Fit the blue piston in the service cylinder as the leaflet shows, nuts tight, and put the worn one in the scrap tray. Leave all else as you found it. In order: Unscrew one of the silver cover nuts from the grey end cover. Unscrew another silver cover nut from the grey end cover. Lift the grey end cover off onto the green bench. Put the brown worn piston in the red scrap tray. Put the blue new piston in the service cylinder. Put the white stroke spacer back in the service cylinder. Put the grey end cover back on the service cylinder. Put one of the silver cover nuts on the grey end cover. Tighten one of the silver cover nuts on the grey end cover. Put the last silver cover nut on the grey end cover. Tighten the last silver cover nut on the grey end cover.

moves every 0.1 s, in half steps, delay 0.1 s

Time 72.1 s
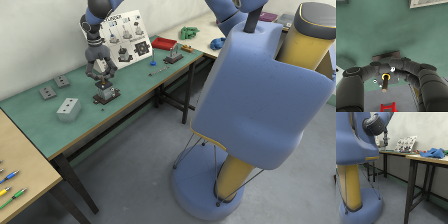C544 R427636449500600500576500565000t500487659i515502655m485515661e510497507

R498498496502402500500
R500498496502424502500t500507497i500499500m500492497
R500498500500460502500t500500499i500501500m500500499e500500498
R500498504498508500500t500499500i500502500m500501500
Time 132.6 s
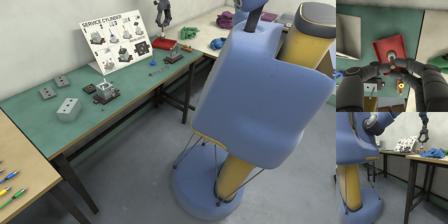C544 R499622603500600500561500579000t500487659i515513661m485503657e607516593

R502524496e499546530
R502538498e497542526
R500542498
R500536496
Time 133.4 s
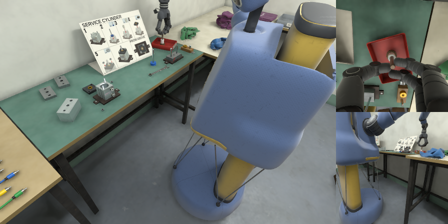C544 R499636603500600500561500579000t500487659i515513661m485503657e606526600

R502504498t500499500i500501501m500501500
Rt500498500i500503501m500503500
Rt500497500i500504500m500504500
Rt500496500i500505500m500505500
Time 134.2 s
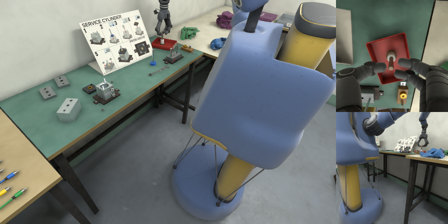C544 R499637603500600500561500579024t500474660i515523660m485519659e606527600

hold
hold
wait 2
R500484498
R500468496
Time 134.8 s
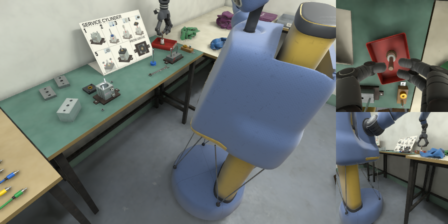C544 R499637603500600500561500579026t500475659i515524660m485523660e606527600

R501454492
R500446482e500476486
R493456451e492474485
R485472419e483480488
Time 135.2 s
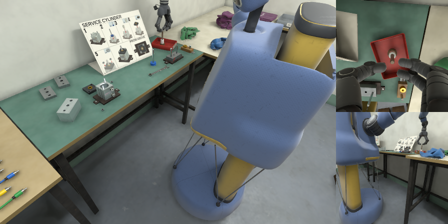C544 R499628602500600500561500579026t500475659i515524660m485523660e607523598

R482486405e477486490
R483496401e473488491
R483502397e469490491
R483502397e465490492
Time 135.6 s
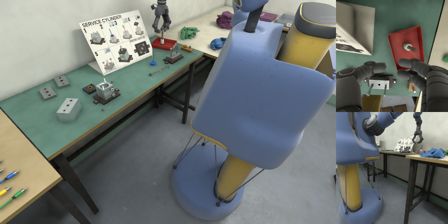C544 R495625583500600501561499579026t500475659i515524660m485523660e602518595

R483502399e463490490
R483502397e460488488
R483502397e459490488
R483502397e454488485
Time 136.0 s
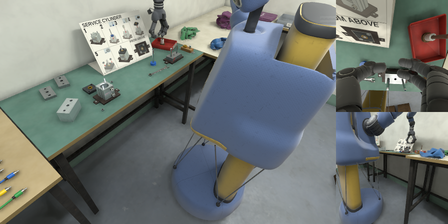C544 R491626561500600501561499579026t500475659i515524660m485523660e593513591

R483502401e452488483
R484502407e454490483
R485500417e458494486
R488500431e465496490
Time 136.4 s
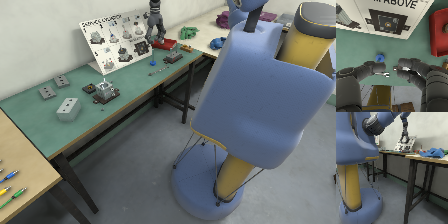C544 R488627540500600501561499579026t500475659i515524660m485523660e582509586

R492500449e475498493
R494500464e486502498
R498498480e494504503
Re501506506
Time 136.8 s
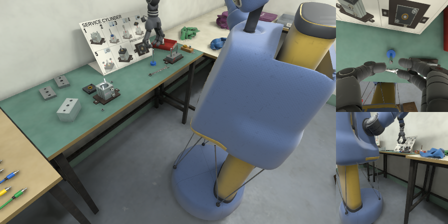C544 R485627528500600501561499579026t500475659i515524660m485523660e575507582

hold
hold
R504506498
R508516495
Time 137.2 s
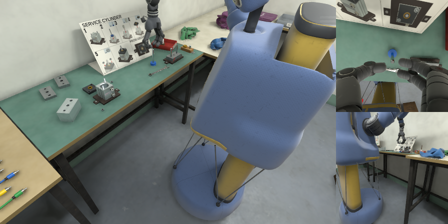C544 R485627527500600500561500579026t500475659i515524660m485523660e575507583

R506526495
R504530498
R502528498e491514509
R502522498e493512507
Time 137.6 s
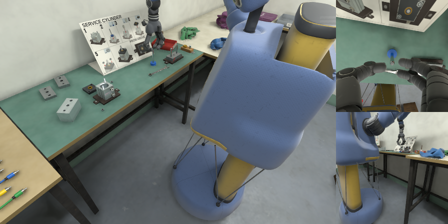C544 R486633527500600500561500579026t500475659i515524660m485523660e573510584

R500514498e495512507
R500510498e497510506
hold
hold
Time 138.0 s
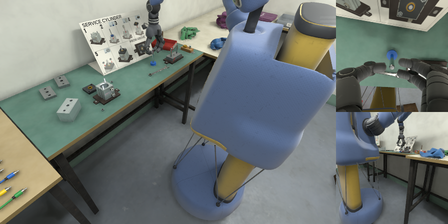C544 R486637527500600500561500579026t500475659i515524660m485523660e571512585

R502498498
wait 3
Rt500506500i500495500m500495500
hold
Rt500506500i500495500m500495500
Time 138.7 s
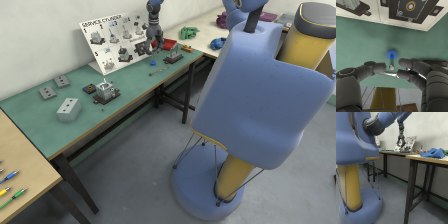C544 R486638527500600500561500579024t500476659i515523660m485523660e571512585

Ri500495500m500495500
Rt500503500i500495500m500495500
Ri500495500m500495500
Rt500503500i500495500m500495500
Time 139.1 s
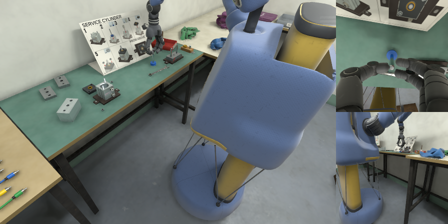C544 R486637527500600500561500579012t500482659i515517660m485516660e571512585

Rt500504500i500495500m500495500
Rt500504500i500495500m500495500
Rt500499500i500500499m500495500
Rt500502498i500497498m500499499
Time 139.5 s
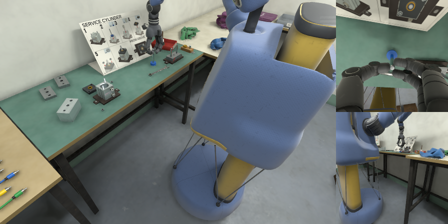C544 R486637527500600500561500579004t500485659i515512661m485510660e571512585

Rt500505496i500495497m500498498
Rt500507496i500494497m500497497
hold
R500492496t500507497i500492497m500497499
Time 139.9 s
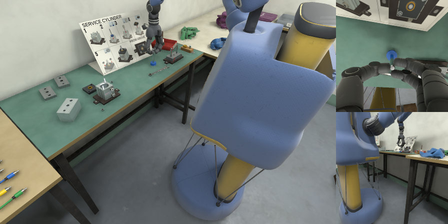C544 R486638527500600500561500579002t500486658i515513660m485507658e571512585

R500482496t500505497m500499500
R497470492t500503499i500494497m500501501
R494458485t500502499m500502501
R485456469500502500500
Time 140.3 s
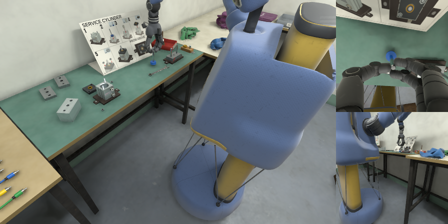C544 R486634527500600500561500579000t500487658i515513661m485505658e572510584

R470462449500504500500t500503498i500493496e468476469
R458468432500508500500t500504498m500499500e449474459
R451472419500510500500t500505497i500492496e437478455
R451476415500510500500m500498499e435484453
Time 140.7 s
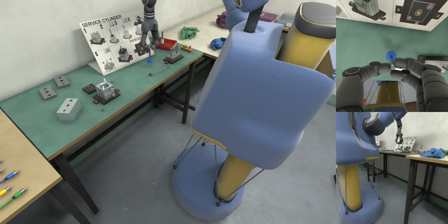C544 R480626517500600500564500577001t500487659i515513661m485506658e565504577

R448476411498510500500t500506496i500491495e432486449
R446476411498512500500e434488449
R448476413498512500500t500507497i500490495m500498500e436490447
R448476413498512502500
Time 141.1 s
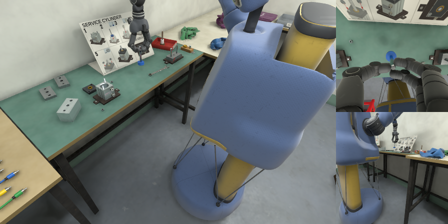C544 R468621498500600500570499571000t500487658i515513661m485505658e549500564

R446476413500514502500
R448476413500514500500
R448478411498512500500e443496438
R448478413498512502500e446496433
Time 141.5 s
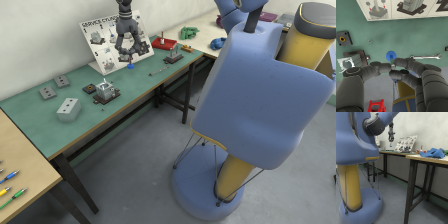C544 R456617480501600500577499563000t500487659i515513661m485503658e535498550

R448476413500512502500e446498433
R450476413500512502500e446502431
R448478413498512500500e450502429
R451480419498510500500
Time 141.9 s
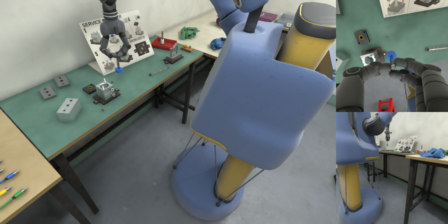C544 R444612461500600500583499556000t500487659i515513661m485503658e523497534

R456482426500506502500
R463490436500506502500
R470498447
R478506460500502502500
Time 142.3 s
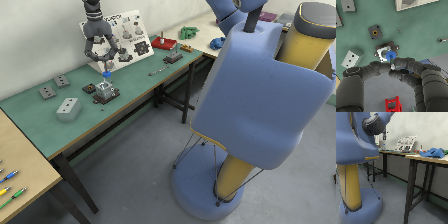C544 R433609445501600500586499550000t500487659i515513661m485503658e514497518

R487512475t500506496i500489493m500500499
R497512488
R500504496
hold
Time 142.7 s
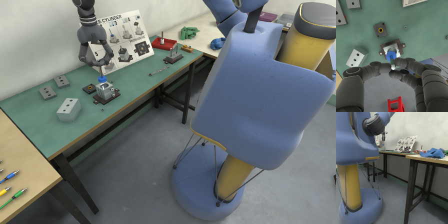C544 R430612439500600500587500549000t500487659i515513661m485503657e509499513

hold
R500506504
R501518508
R501526508
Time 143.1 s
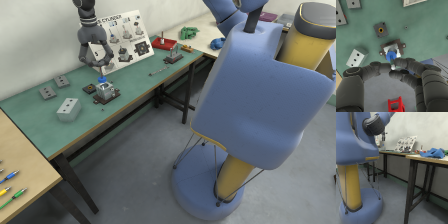C544 R430612439500600500587500549000t500487659i515513661m485503657e509500514

R503530506
R502530502
R502524500
R500516498
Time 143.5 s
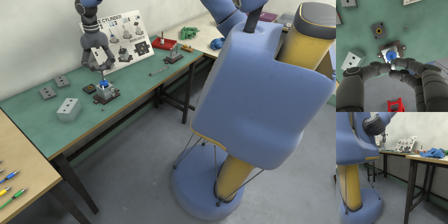C544 R430619441500600500587500550000t500487659i515513661m485503657e507503517

R500510498t500505497i500488493
hold
hold
hold
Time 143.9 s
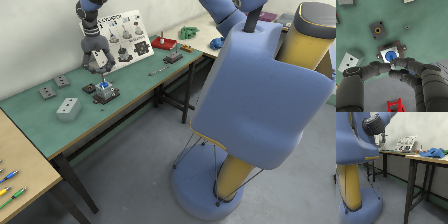C544 R430622441500600500587500549000t500487659i515513661m485503657e505505517

hold
R502498498
hold
R502498498
hold
R502498498
hold
R502500498
R502506496
R501512494
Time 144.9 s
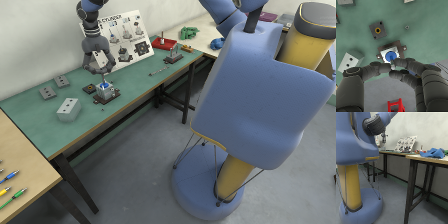C544 R430623441500600500587500549000t500487659i515513661m485503657e505505517

R501522494e490512499
R501528494e488514499
R501528492e486516500
R501524492
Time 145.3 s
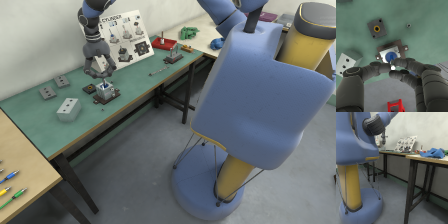C544 R430628440500600500587500550000t500487659i515513661m485503657e503507517

R501518494
R501510494t500504498i500491495
R502504496t500501499i500497498
Rt500499500i500501500m500501500
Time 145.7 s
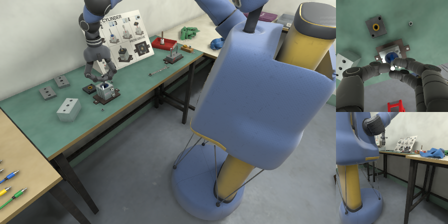C544 R430632439500600500587500549000t500487659i515513661m485503657e501509517

Rt500498500i500503500m500503500
Rt500497500i500504500m500504500
Rt500496500i500505500m500505500
Rt500489500i500510500m500516502
